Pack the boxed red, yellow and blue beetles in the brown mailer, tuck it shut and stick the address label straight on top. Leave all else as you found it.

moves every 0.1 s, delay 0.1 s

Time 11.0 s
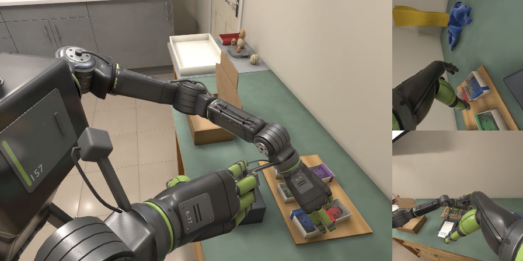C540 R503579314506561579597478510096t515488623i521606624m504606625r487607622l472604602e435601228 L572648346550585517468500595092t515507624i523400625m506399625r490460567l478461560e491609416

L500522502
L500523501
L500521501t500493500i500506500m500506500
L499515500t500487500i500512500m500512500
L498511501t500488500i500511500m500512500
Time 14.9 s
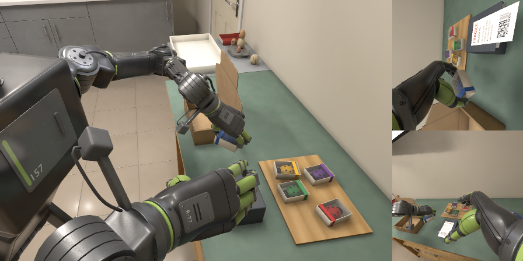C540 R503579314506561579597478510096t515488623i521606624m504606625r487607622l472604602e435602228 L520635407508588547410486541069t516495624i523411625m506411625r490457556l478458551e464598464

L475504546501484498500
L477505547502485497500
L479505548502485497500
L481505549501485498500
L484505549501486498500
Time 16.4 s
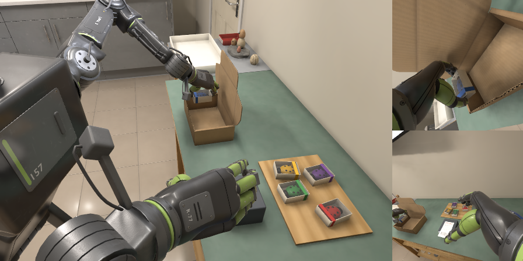C540 R503579314506561579597478510096t515488623i521606624m504606625r487607622l472604602e435602228 L503641478489585552402500479069t515495624i523411625m506411625r490457556l478458551e425560478

hold
hold
Lt499482499
hold
hold
hold
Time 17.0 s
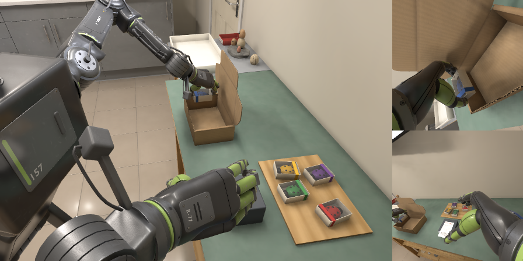C540 R503579314506562579597478510096t515488623i521606624m504606625r487607622l472604602e435602229 L503641478489585552402500479069t515494624i523411625m506411625r490457556l478458551e425560478

L498498498
L498498497
hold
hold
hold
L499503499
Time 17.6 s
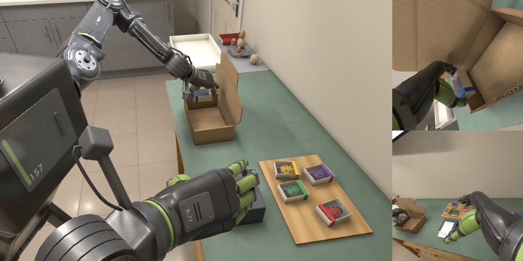C540 R503579314506561579597478510096t515488623i521606624m504606625r487607622l472604602e435602229 L503641477489585552402500479069t515494624i523411625m506411625r490457556l478458551e425560478

L498508499
L497516499
L497523499
L498527499
L498528499
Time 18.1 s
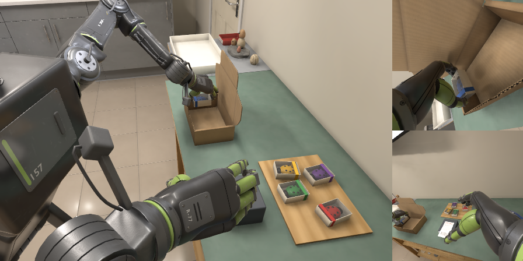C540 R503579314506561579597478510096t515488623i521606624m504606625r487607622l472604602e435602229 L502650477489585552402500479069t514494624i523411625m506410625r490457556l478458551e429565478

L498524499t501482499
L499519499
L499513498
L499507499t501487500i500507500m500506500
L499502500t500496500i500502500m500502500
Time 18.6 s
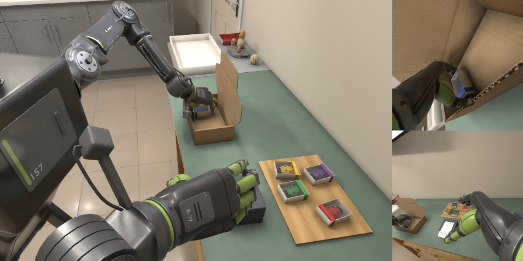C540 R503579314506561579597478510096t515488623i521606624m504606625r487607622l472604602e435602228 L502661477489585552402500479069t515495624i523411625m506410625r490457556l478458551e433570478

L499500499t500501500i500499500m500499500
Lt500503500i500497500m500497500
Lt500504500i500495500m500495500
Lt500506500i500495500m500495500r500502504l500502503
Lt500504500i500498500m500498500r500501503l500501503
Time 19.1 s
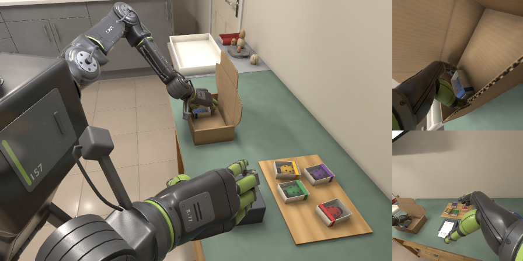C540 R503579314506562579597478510096t515488623i521606624m504606625r487607622l472604602e435602229 L502662477489585552402500479082t515501624i523405625m506405625r490459558l478459552e434571478

Lt500501500r500502506l501502505
Lr500501504l500501503
Ll501502503
Lr500500502l501501503
Lr500500502
Lr500500502
Lr500500502l500500501
